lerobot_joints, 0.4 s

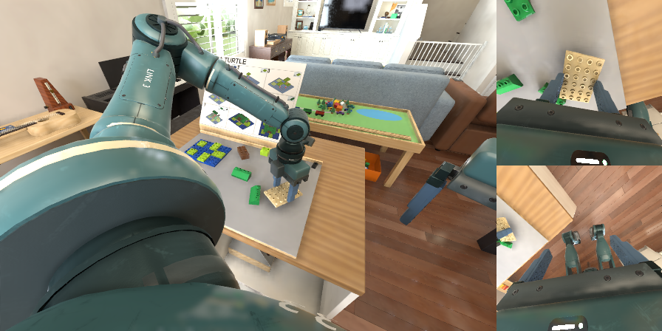R joints 104 17 -77 105 -72 103 -88, 352 -9 247, 0 0 -100, 0 -100 0, 110. L joints -50 124 32 117 101 -61 37, 393 299 57, 0 -1 -100, -16 -99 1, 57. Torso joints 329. Base. Head 52 40. Camera 81 66 466, 47 60 -64, 79 -61 0
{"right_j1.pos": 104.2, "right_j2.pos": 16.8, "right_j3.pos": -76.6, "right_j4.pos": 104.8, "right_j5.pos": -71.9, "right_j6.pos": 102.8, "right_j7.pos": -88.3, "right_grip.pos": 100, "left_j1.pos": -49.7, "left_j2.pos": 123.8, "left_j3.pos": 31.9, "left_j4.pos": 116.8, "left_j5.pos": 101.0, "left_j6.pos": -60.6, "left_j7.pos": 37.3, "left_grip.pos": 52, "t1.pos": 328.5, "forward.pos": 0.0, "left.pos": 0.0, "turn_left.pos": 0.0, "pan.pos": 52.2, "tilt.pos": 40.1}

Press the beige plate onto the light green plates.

{"right_j1.pos": 104.3, "right_j2.pos": 16.7, "right_j3.pos": -76.6, "right_j4.pos": 104.7, "right_j5.pos": -71.8, "right_j6.pos": 103.0, "right_j7.pos": -88.3, "right_grip.pos": 100, "left_j1.pos": -36.4, "left_j2.pos": 106.0, "left_j3.pos": 22.3, "left_j4.pos": 113.0, "left_j5.pos": 96.9, "left_j6.pos": -71.0, "left_j7.pos": 51.5, "left_grip.pos": 43, "t1.pos": 327.3, "forward.pos": 0.0, "left.pos": 0.0, "turn_left.pos": 0.0, "pan.pos": 52.1, "tilt.pos": 40.1}
